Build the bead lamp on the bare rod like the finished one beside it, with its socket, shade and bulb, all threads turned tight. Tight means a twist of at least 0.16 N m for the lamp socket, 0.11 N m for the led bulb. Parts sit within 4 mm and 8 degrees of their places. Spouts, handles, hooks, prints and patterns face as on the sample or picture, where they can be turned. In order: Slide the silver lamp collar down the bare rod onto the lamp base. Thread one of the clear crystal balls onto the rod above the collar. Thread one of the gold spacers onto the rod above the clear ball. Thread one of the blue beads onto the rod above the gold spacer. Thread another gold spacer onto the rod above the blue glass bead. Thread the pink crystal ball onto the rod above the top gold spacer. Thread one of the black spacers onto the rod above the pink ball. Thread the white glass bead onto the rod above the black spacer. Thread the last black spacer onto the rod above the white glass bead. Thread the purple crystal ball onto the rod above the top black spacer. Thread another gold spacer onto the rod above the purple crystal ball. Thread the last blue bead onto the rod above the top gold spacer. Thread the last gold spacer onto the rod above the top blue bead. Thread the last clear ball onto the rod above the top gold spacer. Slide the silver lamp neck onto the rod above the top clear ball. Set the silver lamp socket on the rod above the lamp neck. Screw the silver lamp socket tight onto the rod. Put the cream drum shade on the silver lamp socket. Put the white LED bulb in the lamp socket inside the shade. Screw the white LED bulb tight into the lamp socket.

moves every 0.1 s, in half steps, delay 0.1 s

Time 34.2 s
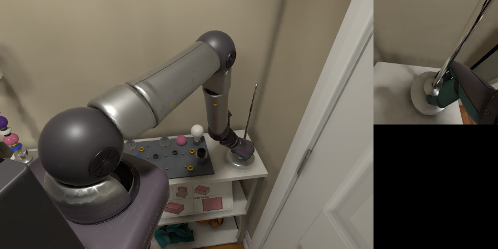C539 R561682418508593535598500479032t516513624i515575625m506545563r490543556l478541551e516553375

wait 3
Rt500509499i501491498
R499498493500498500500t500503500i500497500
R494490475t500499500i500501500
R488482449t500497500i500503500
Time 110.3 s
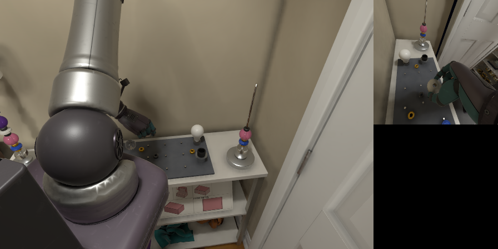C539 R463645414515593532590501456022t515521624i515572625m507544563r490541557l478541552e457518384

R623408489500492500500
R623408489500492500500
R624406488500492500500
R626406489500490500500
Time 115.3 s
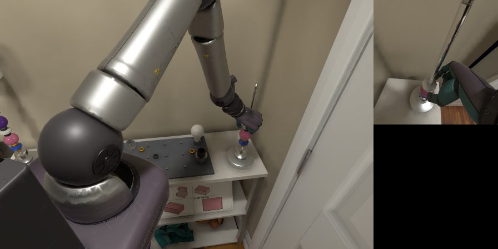C539 R559641411507594535598500480030t516516624i515577626m507545564r490543556l478542551e503514368

R424510420503480500500i500503500m500500506r500499504l500499504
R395530459503466500500m500500506r500497504l500499503
R376548498504456501500t499500500m500500505r500498504l500501504
R367556518503452503500
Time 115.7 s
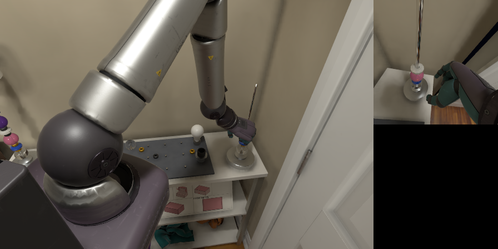C539 R548643402503593536600500491033t516514624i515580626m507544571r490540562l478540555e507511363

R364560527504450501500m499500502r500500502
R364560529504450501500r500500502l500500501
R363560528504450501500m500500501
R364560529504450501500r500501501l500499501
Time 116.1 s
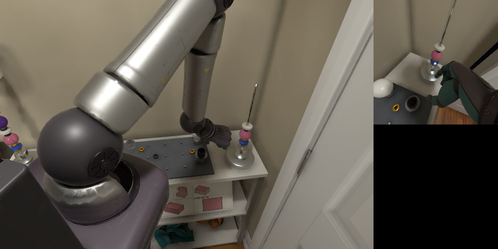C539 R526653406492593537598501518033t515514624i515580626m506544574r490539565l478540558e510518367

R364560529504450501500r500501501e498574542
R366560528504450501500
R367560529504450504500l501500501
R367560529503450503500
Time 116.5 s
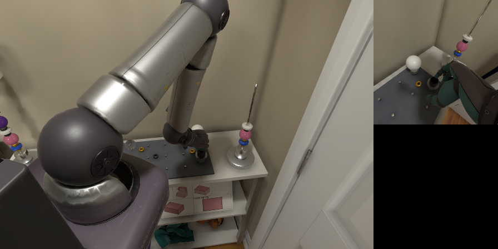C539 R501664411481592535588501548033t515514624i515580626m506544574r490540566l478540559e509532375

R367560529503452503500l501499501
R367560529504454501500
R370560527504462501500
R379558527504470501500
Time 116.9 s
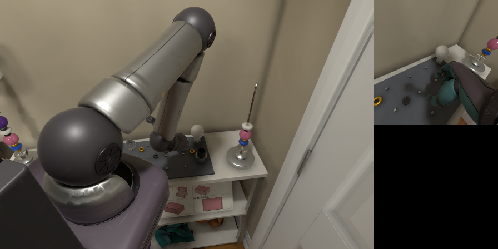C539 R483672416472591530575501566033t515514624i515580626m506544574r490540566l479539560e504541381

R400548519
R425534513
R458520506500496500500
hold
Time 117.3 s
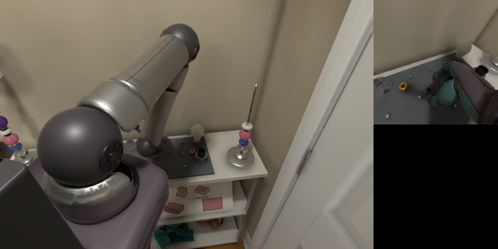C539 R467680419469591528568500574033t515514624i515580626m506544574r490540566l479539560e496552387

R494502500
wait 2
R501506499t500505500i500495500
R501512499
R503522500t500505500i500495500
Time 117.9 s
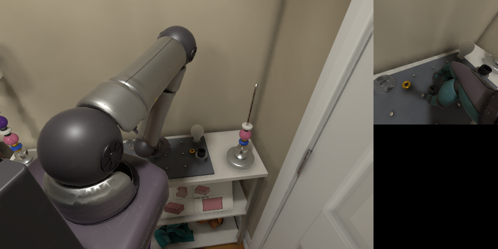C539 R465681419469591528567500574032t515515624i515579626m506544574r490540566l479539560e494553388

R501526499t500504500i500495500
R501526499t500501500i500497500
R501522499t500506499i500492498m500500499r500500498l500501499
R501518499t500502499i500497499m500499500r500500499
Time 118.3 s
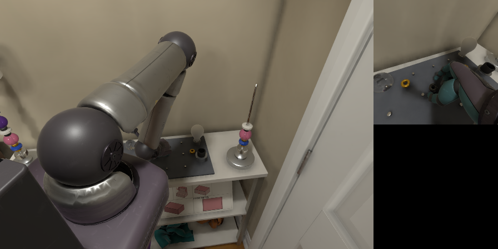C539 R465685420468591528567500574023t515520624i515572626m506544574r490540566l479539560e494558389

R501514499t500501500i500501500r500500501
Rm500500501r500500501l500500501
hold
hold
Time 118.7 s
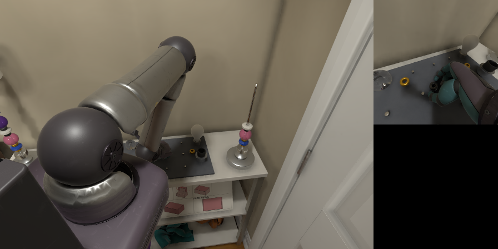C539 R465688420468591528567500574020t515522624i516571625m506543575r490540566l479539560e494560389

hold
Rt499504500i499496500
hold
Rt500505500i500495500
R500502497500498500500t500504500i500495500
Rt500504500i500495500
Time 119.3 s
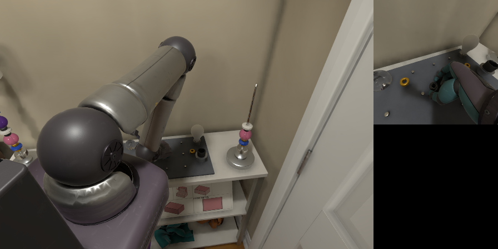C539 R465687420468591528567500574014t515526624i515567626m507543575r490540566l479539560e494560389

Ri500494500
R500502497500500500500t499504500i500494500
R500498497t499499500
R499478496t500504499i501493498m500500499r500500499l500500499
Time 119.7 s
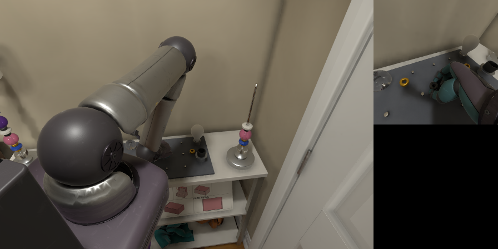C539 R466687420469591528567500575011t515528625i515565626m507543575r490540566l479539560e494559389

R501452496499502501500t501510497i502488496m500500497r500500497l500500497
R514416497500508500500t502514496i502489496
R531390494500516500500t501509498i501494498m500500497r500500497l501500497
R551378491500524500500t501507499i501495499m500500497r500500497
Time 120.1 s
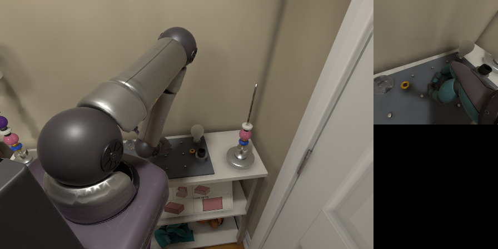C539 R466680420469591529568500573009t515529624i515563625m507544572r490540563l479540557e494554388

R569378487500532500500m500500497r500500497l501501498
R582382485500538500500t501508498i501493498m500500497r500500497l500500498
R592386484500542500500t501509497i501491497m500500497r500500497l500500498
R593388485500544500500t501510497i501489497m500500497l500500498
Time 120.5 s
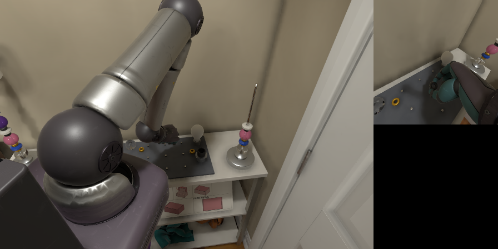C539 R477660418475591534580500560010t516529624i516564626m507544568r490540560l479540554e497534383

R595388484500546500500t501512497i501488497m500500497r500501498l500501498
R593388485500546500500t501513496i502487496m500500497l500501498
R593388485500544500500t501514496r500501498e489390422
R595388486500544500500m500501498r499501499l500501499
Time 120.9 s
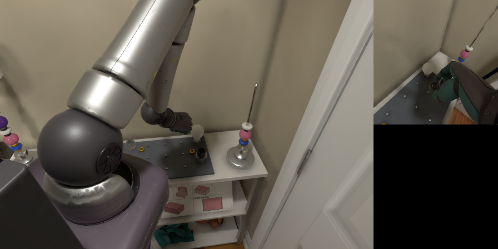C539 R493643416484591539592500538009t516529624i515563625m507544564r490541557l478541552e498515373

R596390485500544500500i502487496r499501499
R596390485500544500500t501512497i502488497r499501499
R595390486500544500500t501508498i501492498r500502499
R593388488500544500500t500506498i500494498
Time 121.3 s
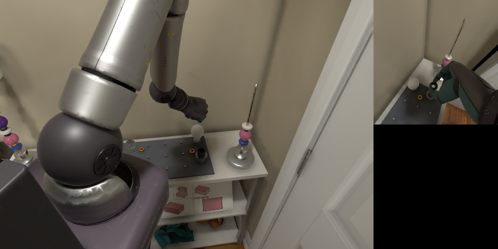C539 R511623414495591542599500512010t516529624i516563626m507545563r490542556l478542551e492495357

R593388488500546500500t500505499i500494498m500500501r500500501
R592388486500546500500l501500501
R593388488500546500500t501507498
R595388486500544500500i501495499m500500501r500500501l500499501
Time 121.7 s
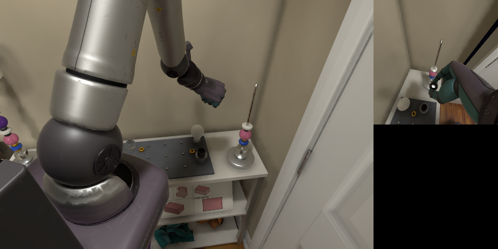C539 R526605413505591542599500487011t516529624i515563625m507545564r490542557l479542552e485486345

R597392486500544500500t501507499
R603402492500544500500t500506499i501494499
R610418502500540500500i501493498
R615452517500532500500
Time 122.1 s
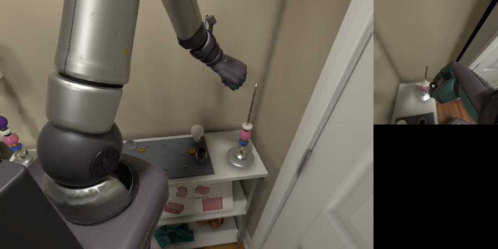C539 R542589412515591539593500464010t516529624i515564626m507545564r490542558l478541552e485483339

R612486529500524500500
R591510530
R567520526500508500500
R538514515
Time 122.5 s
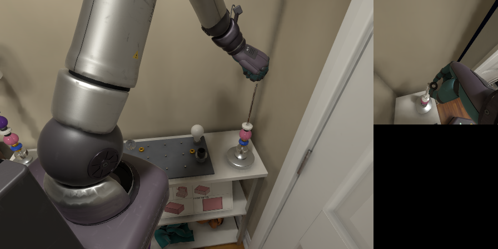C539 R557588416519591537589500455010t516529624i515564625m507545564r490542558l478541552e491487343

Rm500500501
hold
hold
R499500499
hold
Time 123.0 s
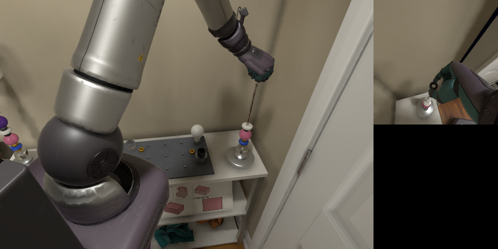C539 R561590417519591537589500454010t516529624i515564625m507545565r490542558l478541552e494489346

hold
R497510497
R494522497
R496536496
R497548497
